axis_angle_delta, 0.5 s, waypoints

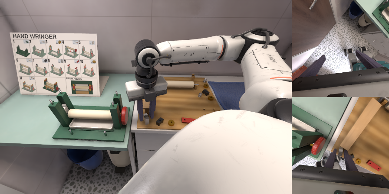R 353 -312 927, 0 0 -100, -50 -86 0, 32. L 335 286 1176, 0 0 -100, 0 -100 0, 128. Base. Head -48 42. Camera 126 -62 1335, 50 -55 -67, -74 -67 0

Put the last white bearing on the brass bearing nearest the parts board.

right position: 0.0 0.0 0.0; rotation: 0.36 -0.92 -0.19 0.1; gripper: 0.7
